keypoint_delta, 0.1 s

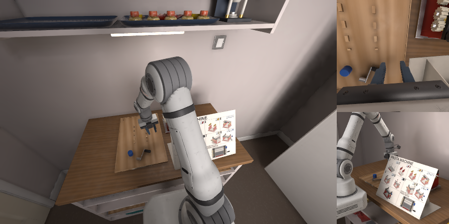R -106 624 507, 15 99 1, 94 -15 32, 34. Base. Camera 1608, 0 67 74, 100 0 0

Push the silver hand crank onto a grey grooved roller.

R497514474493497480474506516 B500500500
